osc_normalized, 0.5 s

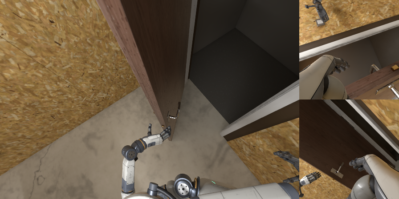R 239 -237 1156, -19 98 -5, 98 18 -4, 96, tips 15 -12 123, 21 106 124, 4 106 125, -13 107 122, -28 104 102. L 303 355 1155, 89 1 -46, 3 100 9, 90, tips 15 6 124, 21 -99 126, 4 -99 125, -12 -100 122, -28 -100 105. Camera 170 227 2007, 32 24 -92, 23 -96 -17

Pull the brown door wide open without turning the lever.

[0.000, 0.000, 0.000, 0.000, 0.000, 0.000, -1.00, 0.000, 0.000, 0.000, 0.000, 0.000, 0.000, 0.000, 0.000, 0.000, 0.000, 0.000, 0.000, 0.000, 0.000, 0.000, 0.338, 0.081, -0.005, -0.004, -0.006, 0.026, -0.88, 0.000, 0.000, 0.000, 0.000, 0.000, 0.000, 0.000, 0.000, 0.000, 0.000, 0.000, 0.000, 0.000, 0.000, 0.000]
